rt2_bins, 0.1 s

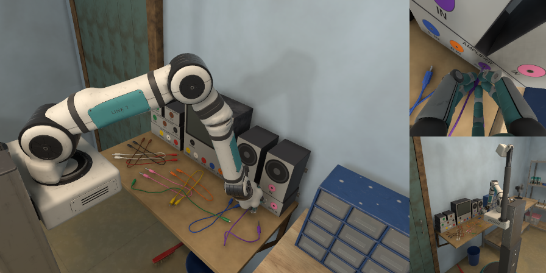R 631 -289 58, 65 1 -76, -21 -96 -20, 15, tips 0 -16 147, 15 -5 147, 9 12 147, -8 14 146, -14 -7 146. Base. Camera -96 -623 853, 63 55 -55, 69 -72 7

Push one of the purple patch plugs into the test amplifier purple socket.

0 129 128 128 128 128 128 236 128 128 128 128 128 128 128 128 128 128 128 128 128 129 128 128 128 128
